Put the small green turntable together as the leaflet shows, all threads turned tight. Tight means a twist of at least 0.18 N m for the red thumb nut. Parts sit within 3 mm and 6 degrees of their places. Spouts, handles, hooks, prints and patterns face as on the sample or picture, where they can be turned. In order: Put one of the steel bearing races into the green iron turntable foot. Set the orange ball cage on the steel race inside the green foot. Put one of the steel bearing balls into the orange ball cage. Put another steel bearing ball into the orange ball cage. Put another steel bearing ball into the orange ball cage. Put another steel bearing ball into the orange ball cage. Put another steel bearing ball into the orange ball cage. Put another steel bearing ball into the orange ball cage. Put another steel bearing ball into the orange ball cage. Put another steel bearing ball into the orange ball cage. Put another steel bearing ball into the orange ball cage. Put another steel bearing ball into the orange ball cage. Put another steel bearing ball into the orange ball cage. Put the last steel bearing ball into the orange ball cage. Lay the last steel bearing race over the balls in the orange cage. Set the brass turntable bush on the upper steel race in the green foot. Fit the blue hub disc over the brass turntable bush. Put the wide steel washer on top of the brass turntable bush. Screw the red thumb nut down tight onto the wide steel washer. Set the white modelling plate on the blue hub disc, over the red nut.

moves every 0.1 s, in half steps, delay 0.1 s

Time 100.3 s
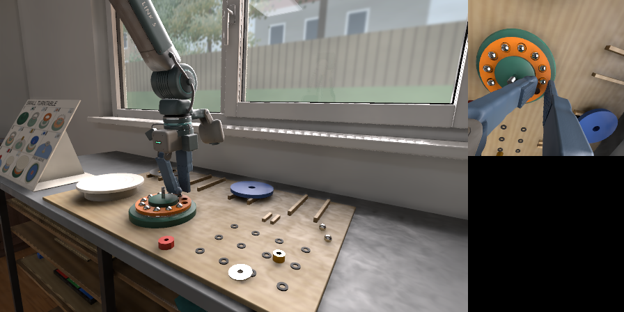C511 R470551392505600508554491583017e432419329

R585490458505518497500
R597500453505522494500
R604504450505522493500
R603504450505522493500
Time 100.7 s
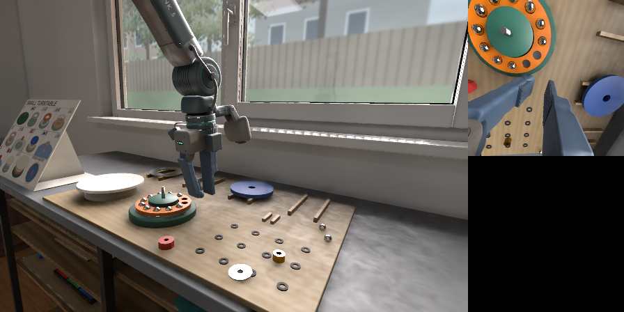C511 R488550384509599511565486575022e437419324

R603504449504522493500
R601504450506524491500
R602502449505524491500
R601502448505522491500
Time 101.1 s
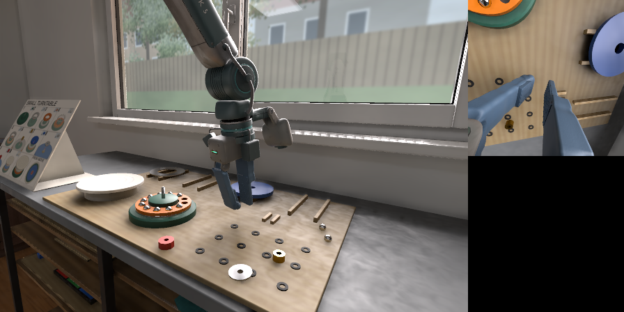C511 R509551374514598513576481563022e447421321

R602502449503522492500
R601504450503522492500
R598504452504522490500
R593502454503522490500
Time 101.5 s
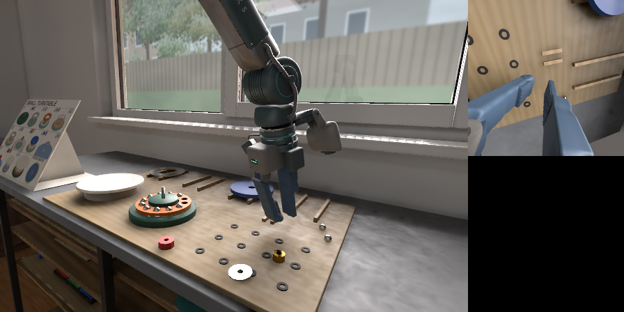C511 R531552363521597513583476550022e456425317

R578502461504518493500
R563502469503514495500
R536508481500508496500
R516510491
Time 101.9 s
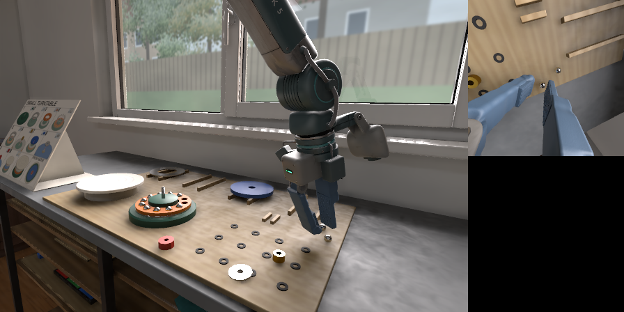C511 R546554356526596512588472539022e464429314

hold
hold
R496498499
hold
R498498499
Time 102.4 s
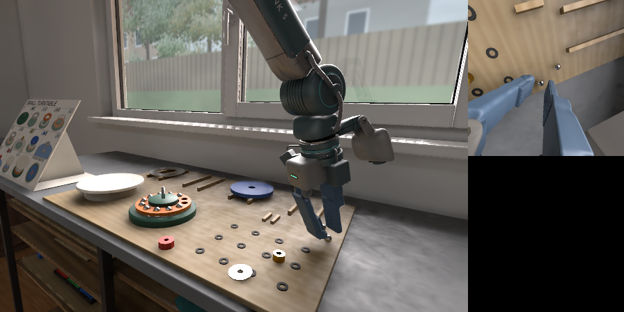C511 R547555356527596511588471538022e466431315

hold
R498498499500502500494
R500504500
R502512501
R501518503
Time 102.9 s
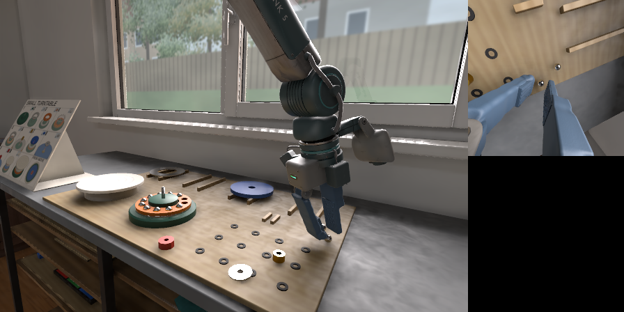C511 R547556356527596511588471538020e466431315

R499520502
R498518499
R498512499
R498504499
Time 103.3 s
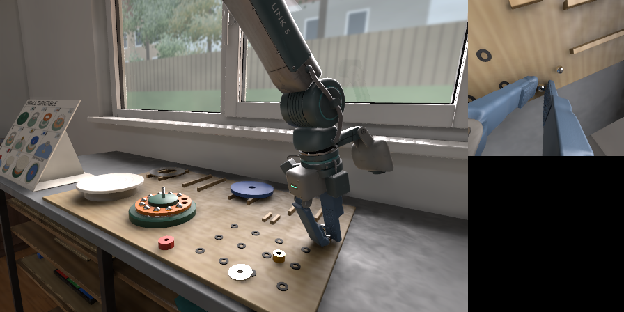C511 R548560356527596511588471538016e468434316

hold
R498500499501500498492
hold
R498500499500500500493
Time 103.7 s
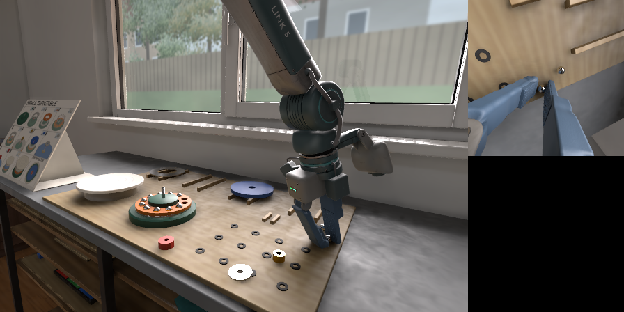C511 R548561356527596511588471538015e468434316

hold
hold
R498500499500500500497
hold
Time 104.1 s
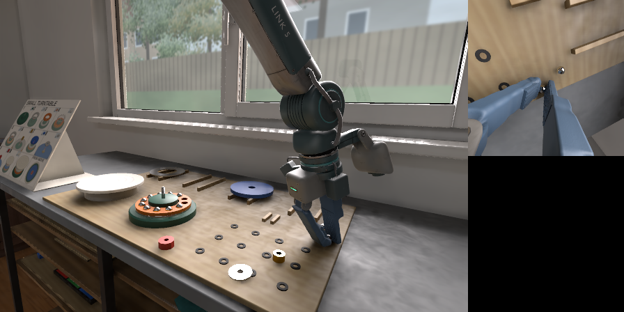C511 R548561356527596511588471538011e468434316

hold
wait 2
R496490499
R490478503
R466468511499500502500
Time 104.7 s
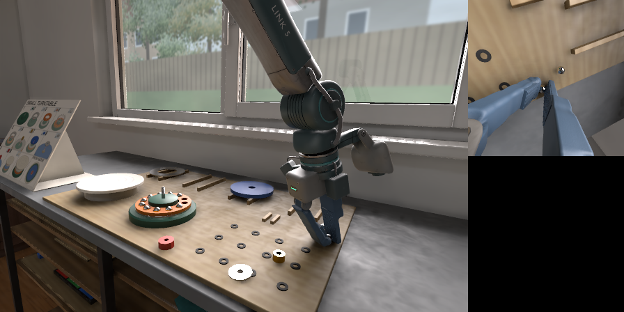C511 R548560356526596511588471538011e468434316

R439468522499500504500
R415476533498500506500
R403486539497500508500
R398490539497500508500
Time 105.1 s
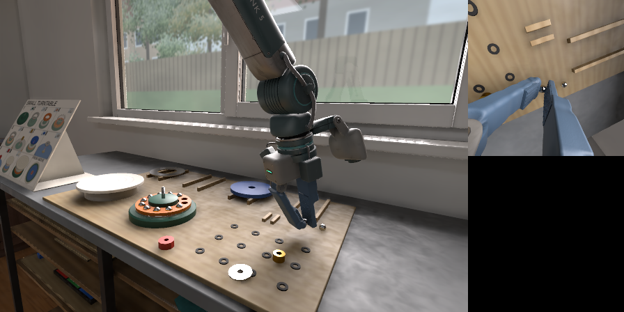C511 R535555362524597510589474538011e461428317

R397488541497500507500
R397488540497500507500
R397488540496500509500
R397490540496500509500
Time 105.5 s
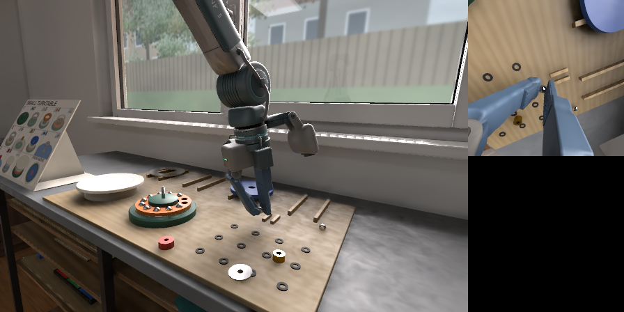C511 R514553370519598508590479538011e451423320

R397490540496500509500
R396488541497500507500
R398488542499498508500
R401490539498498510500
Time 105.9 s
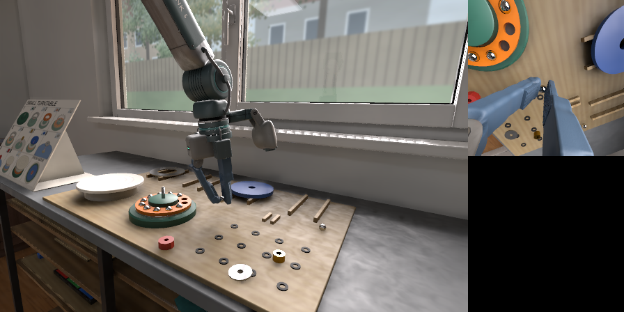C511 R493551379514599505591485539011e441420324

R408492537498500510500
R423498529497500507500
R442506522
R467514512
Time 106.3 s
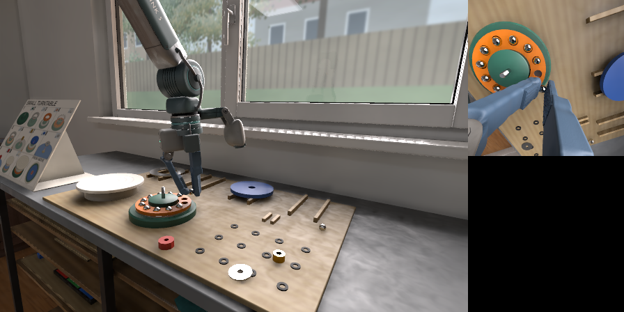C511 R476551386509599503591490539011e434418327

R485516505501500503500
R497510501
hold
hold
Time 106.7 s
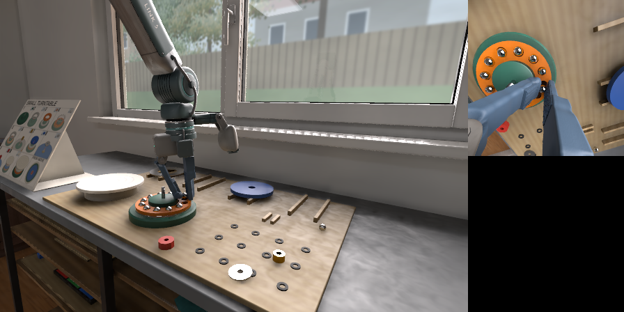C511 R473554387508600503591491540011e433419329

hold
R497498501
R498498506
hold
hold
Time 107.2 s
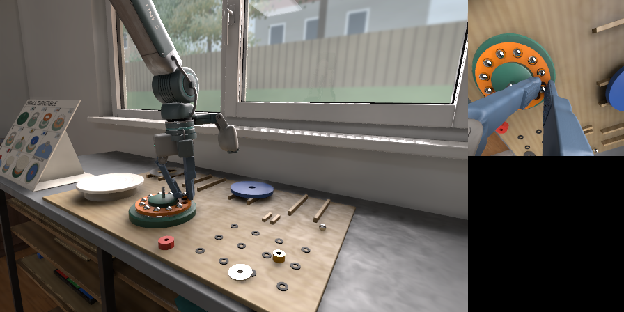C511 R473554388508600504591491539011e433420329

hold
R498496499500500500506
R498498499
hold
hold
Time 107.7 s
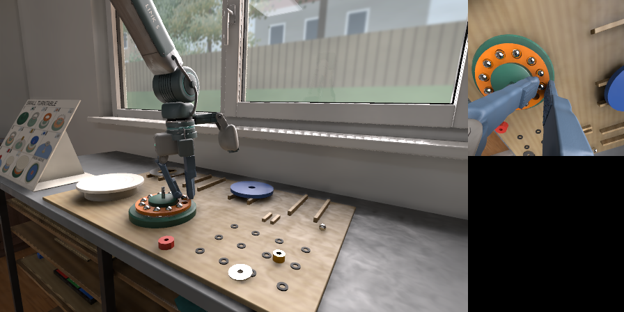C511 R473553388508600504591491540016e433420329

hold
hold
R500490496
R508478492501502498506
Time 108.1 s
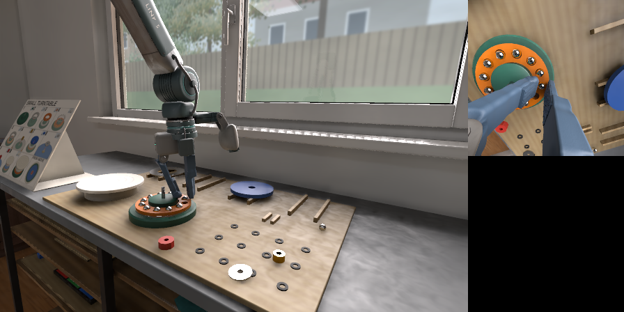C511 R473553388508600504591491540016e433420329

R538476486502508496500
R570482477502512494500
R597494471503516493500
R607500468503518491500
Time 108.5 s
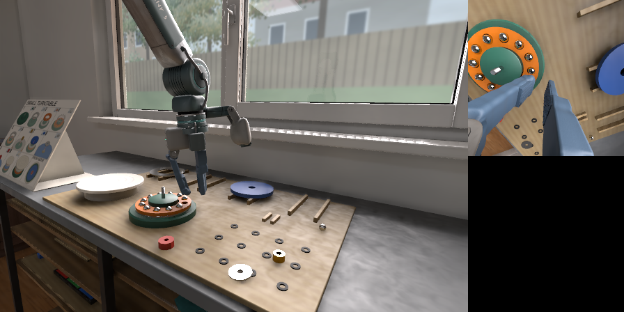C511 R483549385511599504593489534022e435419327

R612504466501520490500
R614504465501520490500
R613504465502520490500
R613504465502520488500
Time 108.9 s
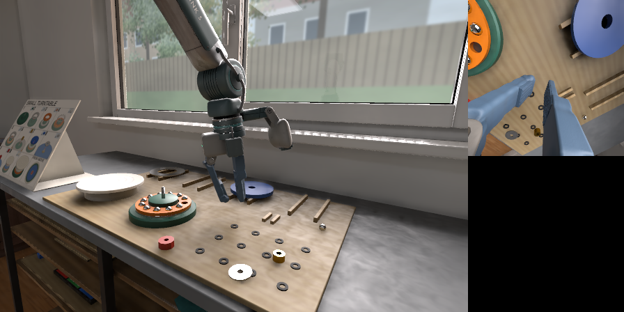C511 R506551378517599504596483520022e444422325

R613502465500520488500
R611504465499518490500
R609502467501518490500
R604502467501518488500
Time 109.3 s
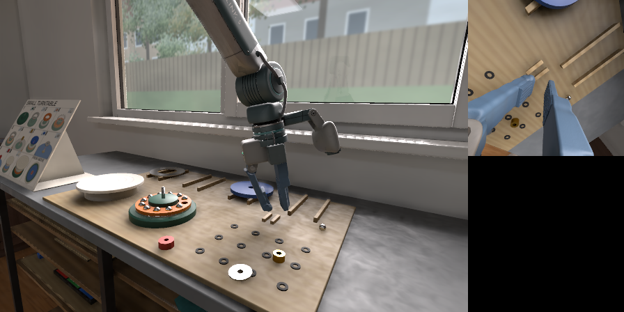C511 R529552372523597502597477507022e455428324

R588502473500516490500
R570504478500512492500
R543506488500508494500
R520510493
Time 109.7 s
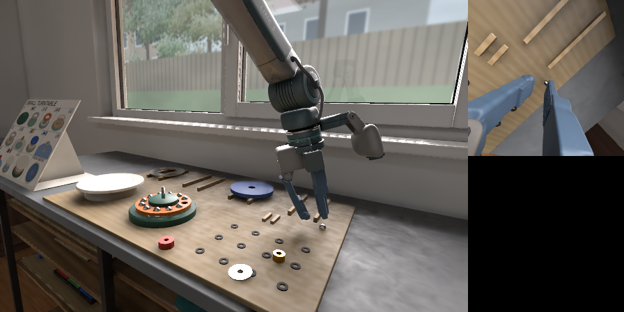C511 R547554366528596499596472497022e464434324

R504508498
hold
hold
hold
R502502500500500500494
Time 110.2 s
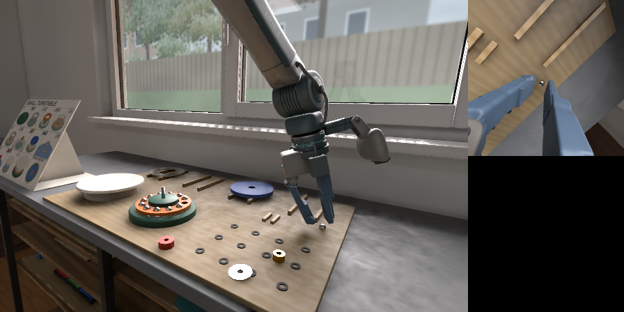C511 R548555366529596499596471496022e466436324

R504510500
R504518500
R502522500
R500520500
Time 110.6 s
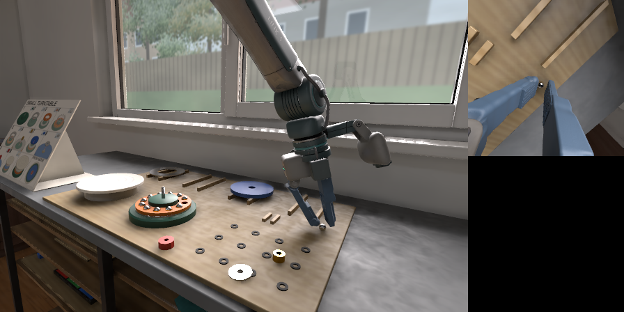C511 R549558366529596499596471496016e467437325

R498512500
R498504498
hold
hold
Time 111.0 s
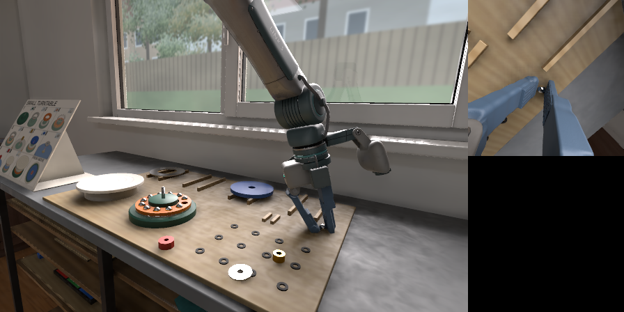C511 R550561367529596499596471496016e469439325

R498500498500500500493
hold
hold
hold
hold
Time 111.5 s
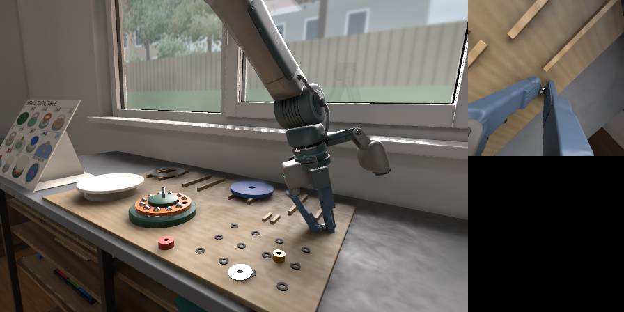C511 R550561367529596499596471496011e469439325

hold
R494486499
R486474501
R459468508500500502500
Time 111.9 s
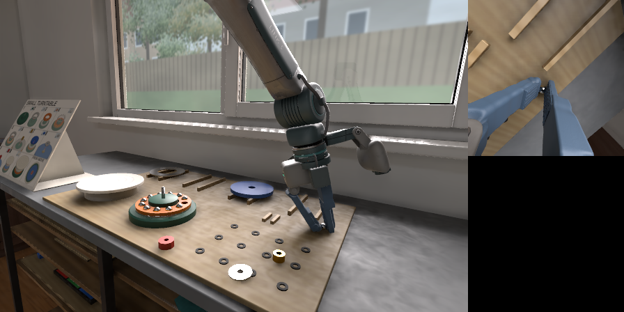C511 R549560366529596499596471496011e468439325

R427470513501500506500
R401478517501500508500
R387484520501500508500
R383488520499500510500
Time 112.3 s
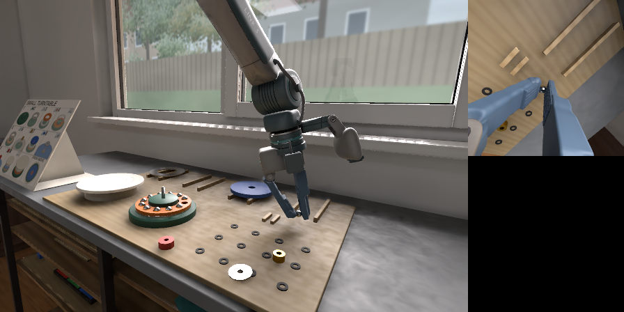C511 R534555369526597500597474496011e461432325

R383488520499500510500
R383488522501500510500
R381488521501500510500
R381488521501500512500
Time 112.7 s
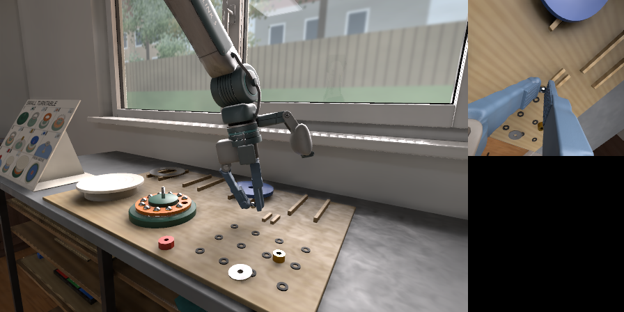C511 R510553374520598500598480496011e449425325

R383488523501500512500
R387490522501500512500
R391490519501500510500
R407496516501500508500
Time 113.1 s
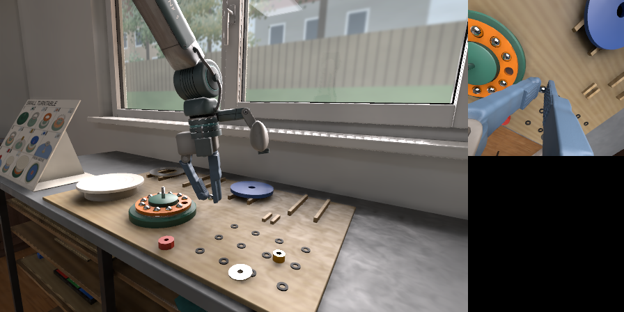C511 R487551378513599500599487496011e438419325

R429504512501500508500
R458514509
R482518503
R494512500
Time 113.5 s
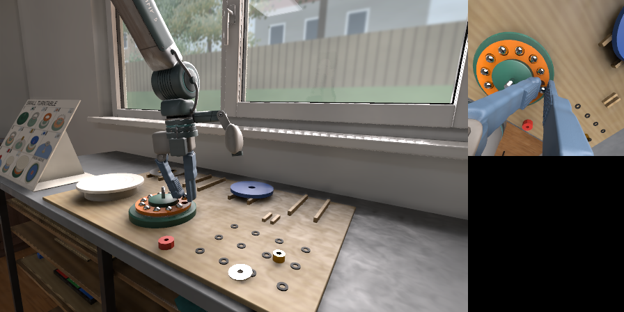C511 R474553381509600500599491496011e433418326

hold
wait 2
R500498500500500500506
hold
hold
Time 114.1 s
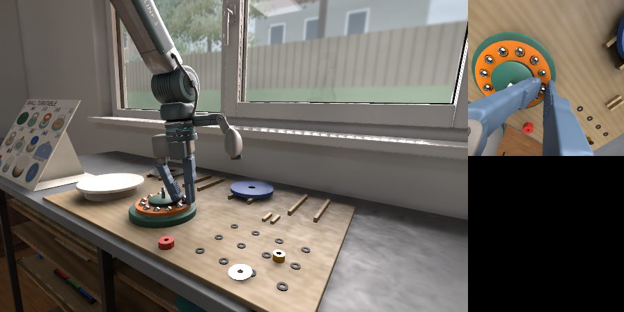C511 R474554381509600500600491496011e433419327

hold
hold
hold
hold
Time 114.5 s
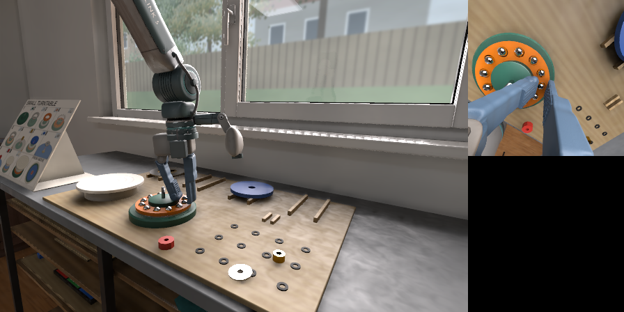C511 R475553381509600500600491496015e433419327

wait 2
R496490498
R496472498
R496442500500496498500
R494422508500490498521
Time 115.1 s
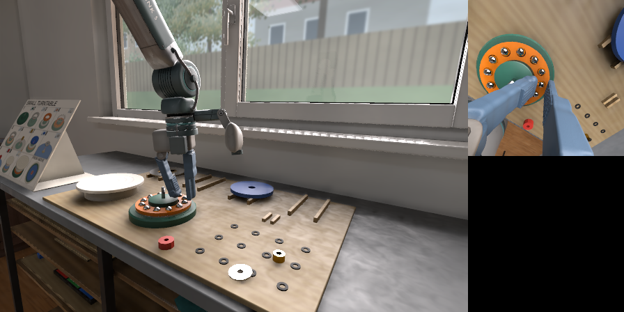C511 R474550381509600500600491496017e433418326

R486434533500470498500
R475462557500448498500
R471490573500434496500
R470502576501430496500
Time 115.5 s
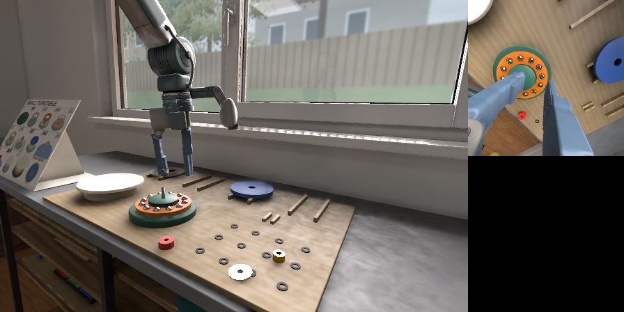C511 R471539389510599502597490522038e428415322

R470508577503428497500
R468508576503430497500
R467508576504430498500
R468508579504430498500
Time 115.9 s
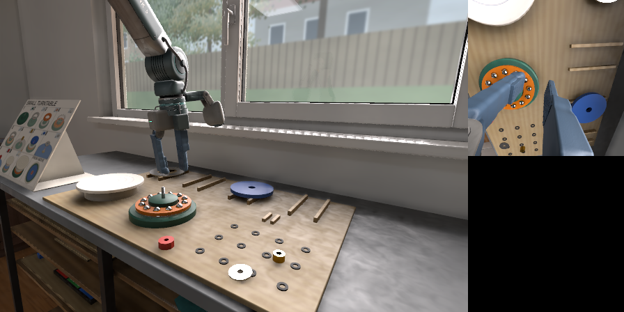C511 R465541405510599508573487567038e427418330

R468508578504428499500
R470508578504430499500
R468508575504430500500
R469508575504430500500
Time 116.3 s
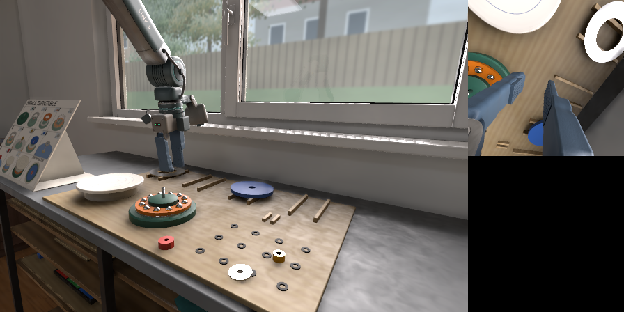C511 R458543422506599514532485594038e426423339

R468508574506428500500
R468508574506428501500
R467508575506430502500
R467508575504430502500
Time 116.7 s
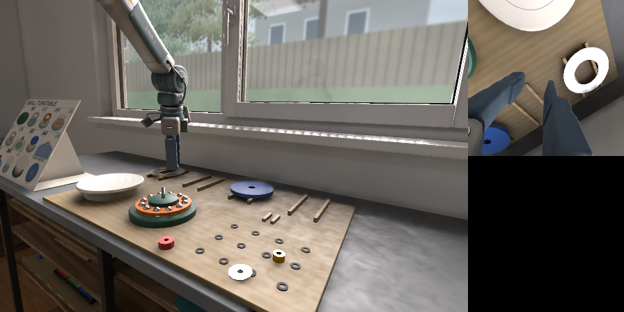C511 R452545437497598517482482597038e427430348

R468508573503432503500
R472508567505436504500
R475508555505446503500
R480510542503458502500
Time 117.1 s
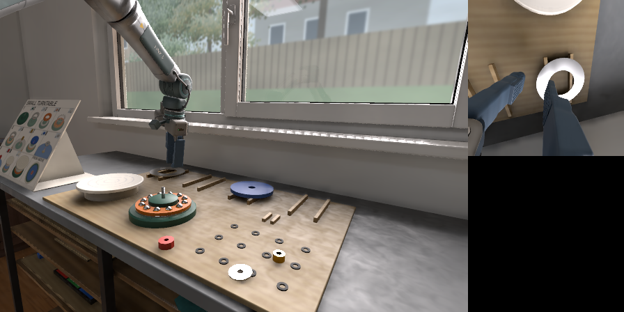C511 R446548452488598516440480577038e428441358

R487514523502476501500
R495516509501490501500
R500508500
hold
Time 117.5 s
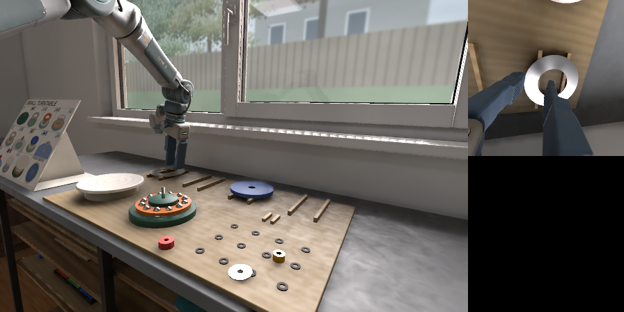C511 R443551457484598515429479567038e429448363

hold
R499498499
hold
hold
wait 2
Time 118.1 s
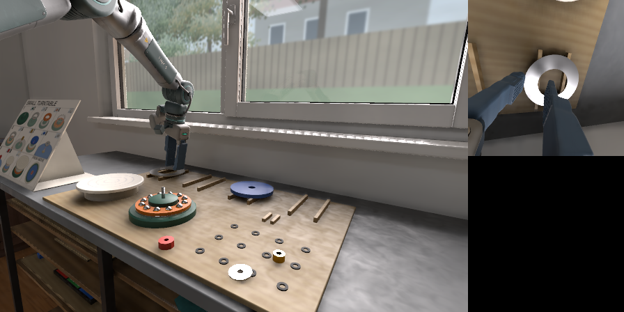C511 R443551457484598515429478567038e429448364

hold
hold
R501496496
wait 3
R501508499499498499504
R501518499497498497500
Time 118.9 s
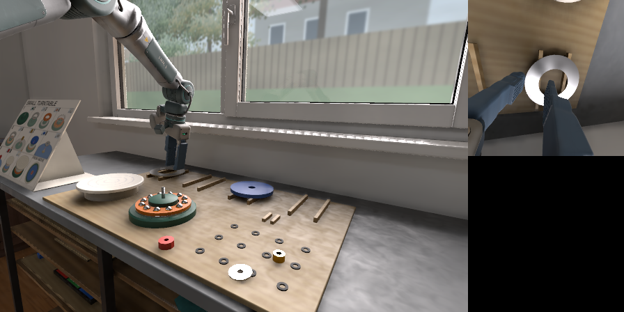C511 R444551457484598515429478567038e429448363

R499526499
R499526499
R500524497
R501518499
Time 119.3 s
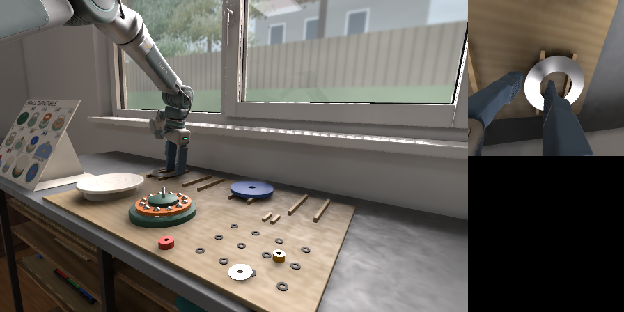C511 R444556457486598513428480567042e429451365

hold
R499500499
hold
hold
